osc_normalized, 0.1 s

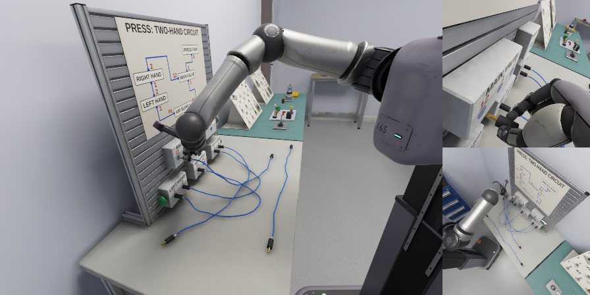R 588 -181 175, 46 -19 -87, -38 -92 0, 2, tips 13 29 104, 14 50 104, 6 38 52, -8 36 47. Base. Camera 437 380 479, 6 -90 -44, -100 -3 -8

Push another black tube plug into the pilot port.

[0.009, -0.003, 0.000, 0.000, 0.000, 0.000, 1.00, 0.000, 0.000, 0.000, 0.000, 0.000, 0.000, 0.000, 0.000, 0.000, 0.000, 0.000, 0.000, 0.000, 0.000, 0.000]
